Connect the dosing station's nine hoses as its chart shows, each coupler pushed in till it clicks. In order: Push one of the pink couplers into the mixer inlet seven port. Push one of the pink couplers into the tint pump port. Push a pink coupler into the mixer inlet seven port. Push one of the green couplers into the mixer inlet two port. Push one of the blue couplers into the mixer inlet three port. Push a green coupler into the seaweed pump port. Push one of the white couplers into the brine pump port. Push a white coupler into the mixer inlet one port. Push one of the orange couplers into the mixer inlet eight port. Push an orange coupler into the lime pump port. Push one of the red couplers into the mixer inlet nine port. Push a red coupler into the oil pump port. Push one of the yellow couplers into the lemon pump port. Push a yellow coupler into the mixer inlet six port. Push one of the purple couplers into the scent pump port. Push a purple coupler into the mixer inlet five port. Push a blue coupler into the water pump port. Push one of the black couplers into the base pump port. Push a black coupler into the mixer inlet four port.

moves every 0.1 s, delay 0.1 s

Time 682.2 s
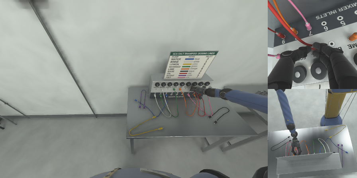C543 R673676434503561579407474524002t500486676i515511677m485511678e690572271

R498499500t500498500i500502500m500502500
R498499499t500496500i500504500m500504500
R498499497t500495500i500506500m500505500
R498498494t500489500i500512500m500512500
R499496490t500489500i500510501
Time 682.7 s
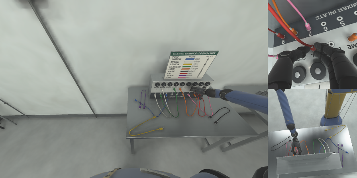C543 R673677432503560580407473524012t500480676i515515677m485515678e691571269

R499493484t500495500
R499491479
R499483475500501500500
R498477473500504500500
R495480474500509500500i500501500
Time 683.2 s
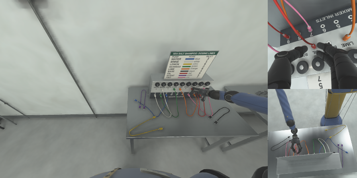C543 R672670421505560580407473526028t500473676i515524678m485524678e694566258

R492488478500513500500
R490494483500516500500
R490498486500516500500
R491499490500513500500
R494499493500510500500
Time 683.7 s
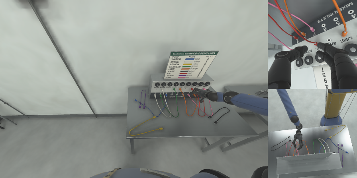C543 R669667413524560576416473548028t500474676i515525678m485525678e694565256

R497498496500506500500
R498498498
hold
hold
hold
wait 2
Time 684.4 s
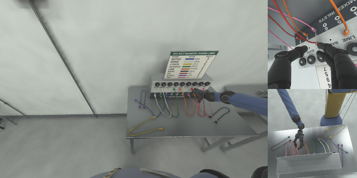C543 R668667411529560574420473553028t500474676i515525678m485525678e694566258

R498497499
hold
hold
hold
B500502500
B498508500
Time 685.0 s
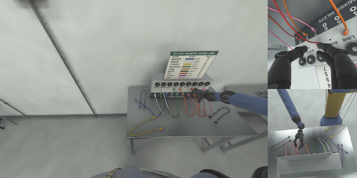C543 R668667411529560574420473553028t500474676i515525678m485525678e693566258

B496517500
B494526500
B492535500
B490543500
B489550500
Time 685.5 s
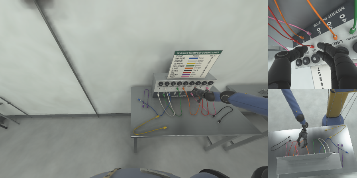C543 R667667411529560574420473553028t500474676i515525678m485525678e695566258

B488555501
B486560501
B485564500
B485567500
B485568501
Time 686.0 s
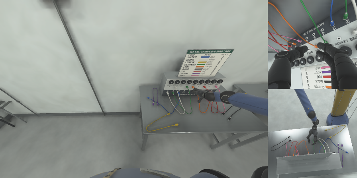C543 R668667411529560574420473553028t500474676i515525678m485525678e697566259

B485567501
B485565500
B485563500
B486559501
B488553501
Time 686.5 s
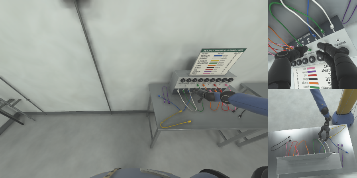C543 R669667411529560574420473553028t500474676i515525678m485525678e698566259

B490547500
B491540500
B493531500
B495522500
B497514500
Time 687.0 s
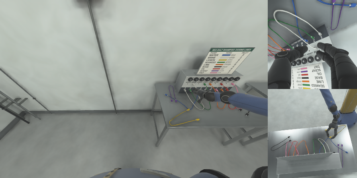C543 R669667412529560574420473554028t500474676i515525678m485525678e696566259

hold
hold
R498502497500504500500
R495505494500509500500
R490511491501513500500
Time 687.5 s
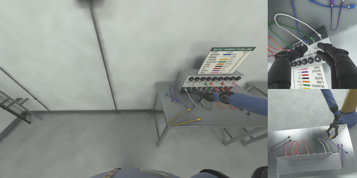C543 R668669411532561573422472557028t500474676i515525678m485525678e693567259

R488518487501517500500
R488524485500519500500
R490526485500519500500
R491527485500519500500
R490527484500519499500
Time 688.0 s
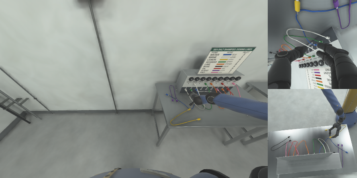C543 R664683403554561559446471579028t500474676i515525678m485525678e689578274

R490523486500517499500e479535536
R491521488500516500500e476539534
R493516490500513500500
R495511493499509499500
R498506495499506499500
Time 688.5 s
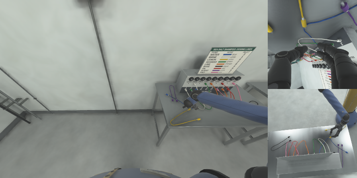C543 R660693397565561546466470589028t500474676i515525678m485525678e681592285

R499504496499504499500
R497503497500504499500
R497504497500504499500
R497504498500503500500
R497503498500503500500
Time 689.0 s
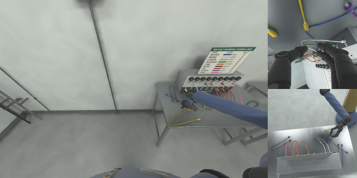C543 R660696396568560541471470591028t500474676i515525678m485525678e676601290

R497503497500503500500
R493505497500503500500e492499516
R490506498e491484527
R493504499500503500500e492476531
R500501497499504500500e493472529
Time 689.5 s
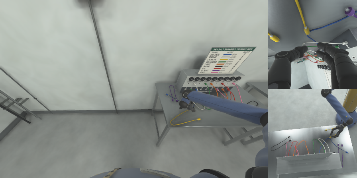C543 R657700395570561538475470592028t500474676i515525678m485525678e672601297

R503502496499505499500e492476528
R502508496500505499500e488483527
R500510497500505500500e489492520
R499504499e494496510
R498500498499501500500
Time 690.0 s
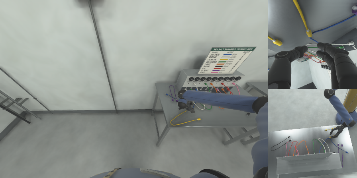C543 R659704394573560533483470594028t500474676i515525678m485525678e667590311

R498498498
hold
hold
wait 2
R497497498
hold
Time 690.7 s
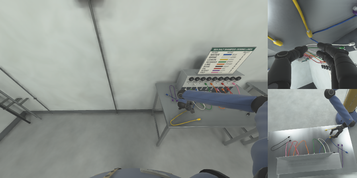C543 R659705394573560532483471594028t500474676i515525678m485525678e666590312

R499497498
hold
R500499498t500503500i500497500m500497500
R499505498t500504499i500497499m500497499
R499512499500501500500t500502500i500498500m500498500e497503503
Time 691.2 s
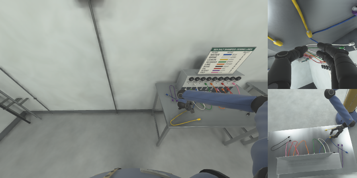C543 R659705394573560532483471594027t500474676i515524678m485524678e666590312

R498518501t500504499i500496499m500496499
R498520501500501501500t500510497i500492498m500492498
R499519499500501501500t500501500i500499500m500499500
R498516499t500496502i500503501m500503501
R498511499
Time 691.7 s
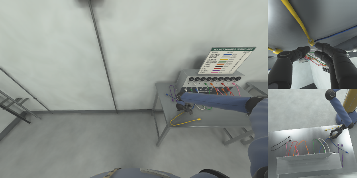C543 R659715394573561530485471595012t500483674i515517676m485517676e664594314

R498505499
hold
Rt500503501i500496501m500496501
Rt500503501
Rt500504501i500495500m500495500
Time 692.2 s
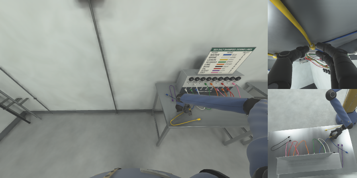C543 R659718395573561531485471595019t500479676i515521678m485521678e663596315

R499501499t500504500i500494499m500494499
Rt500505500i500494500m500494500
Rt500499500i500499500m500495500
Rt500499500m500495500
Rm500494499
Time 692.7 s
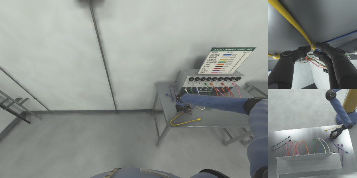C543 R659718395573561531485470594009t500484677i515518679m485513678e663596314

Rt500501500m500498500
Rt500510496i500491497m500494497
Rt500519491i500483494m500488494
Rt500525487i500477491m500483491
Rt500518491i500481492m500490495
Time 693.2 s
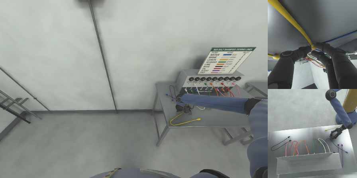C543 R659718395573561531485470594002t500487675i515519678m485504675e663596314

Rt500513495i500483494m500496499
Rt500517492i500476490m500493497
Rt500519491i500475490m500492496
R498498498t500520490i500474489m500491495
R498493498
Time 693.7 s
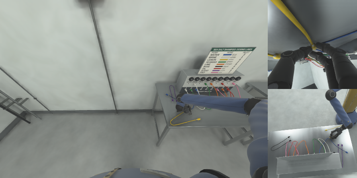C543 R659718395573561531485470594000t500489675i515519678m485500674e664596314

R499486499
R499477499t500514494i500477491m500495498e504489500
R498475498t500509497i500481493m500499500
R498478499t500507498i500483494m500501501
R499485499t500510496i500481493m500498499
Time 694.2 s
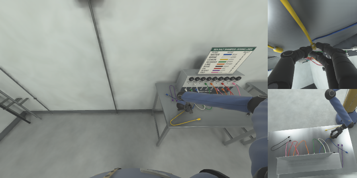C543 R659710394573561531484471594000t500489675i515519679m485500674e665592313

Ri500484494m500498499
Rt500508497i500486495m500501500
hold
hold
R505494499
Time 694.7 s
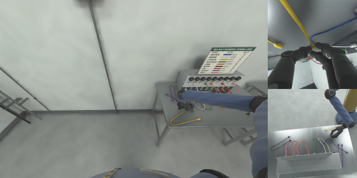C543 R659707394573561531485471594000t500488676i515518679m485501675e665591313

R514489500500498500500
R523484502500496500500
R530480503500494500500t500509496i500485494m500498499
R534477504500491500500t500511495i500483493m500496498e532466461
R535475506500489501500t500514493i500481492m500495497e533462456
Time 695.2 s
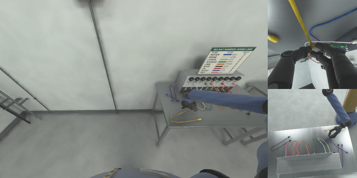C543 R669702396572561534480471594000t500488676i515518679m485502675e673585304

R535474507500487501500t500516492i500479491m500493497e531463452
R536474507500486501500t500518491i500476490m500492496
R538473508500485501500t500520489i500474488m500491495
R539473509500484501500
R539473510500483500500t500521489i500473488m500491495
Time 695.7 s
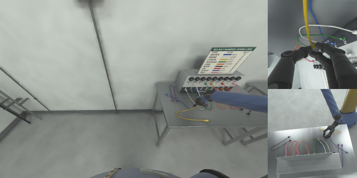C543 R691688401561562549458473586000t500489675i515518679m485499673e689565276

R538473512500482500500t500520490
R534474516500481501500
R528476520501481501500
R522479523501480500500
R515483526500480500500
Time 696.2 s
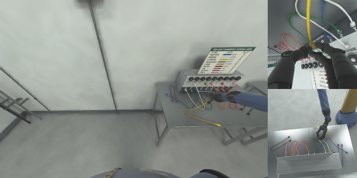C543 R708676411542563566433473569000t500489675i515518679m485499673e693561261

R509486528500481500500e498498510
R504488531500481500500e496499518
R502491534500481500500e494502524
R500495537500482500500e491504533
R498499538501485500500e488505540
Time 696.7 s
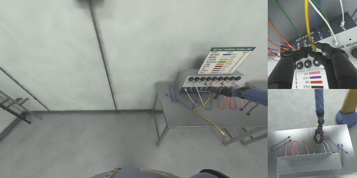C543 R712671427520563575414474544000t500489675i515518679m485499673e692560267

R496503536501489499500
R495507531500493499500
R495506527500495500500
R496505520500497500500
R497502512500498500500t500515494i500476490m500495498
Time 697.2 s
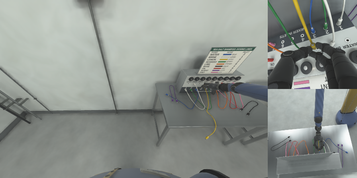C543 R711675445505563577407474527000t500489675i515518679m485499673e686563284

R498499505t500509497i500480492m500499500
Rt500506498i500483493m500501501
R498498499
Ri500484493
hold
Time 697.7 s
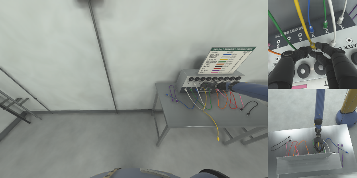C543 R710676449503563577407474525000t500487676i515517679m485500674e684565289

hold
hold
hold
hold
hold
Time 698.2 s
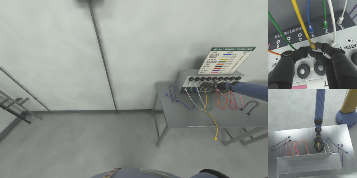C543 R710676449503563577407474525000t500487676i515517678m485500674e684565289

hold
hold
hold
hold
hold
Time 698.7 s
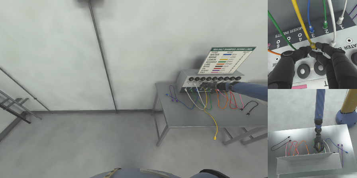C543 R710676449503563577407474525000t500487676i515517678m485500674e684565289

hold
hold
hold
hold
hold
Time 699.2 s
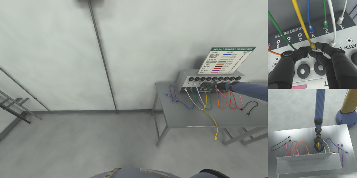C543 R710676449503563577407474525000t500487676i515517678m485500674e684565289

hold
hold
hold
hold
hold
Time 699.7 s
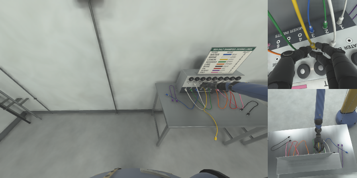C543 R710676449503563577407474525000t500487676i515517678m485500674e684565289

hold
hold
hold
hold
hold
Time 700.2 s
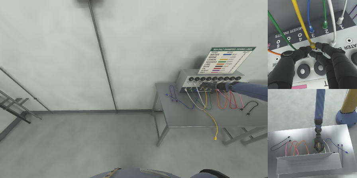C543 R710676449503563577407474525000t500487676i515517678m485500674e684565289

hold
R498497502
R497497504500501500500
R496498504
R497498503
R498497503500501499500
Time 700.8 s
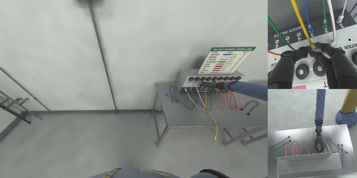C543 R709676451504563577407474526000t500487676i515517678m485500674e684565290

R498497504
R497497504
R498498504
R498498504
R498498504
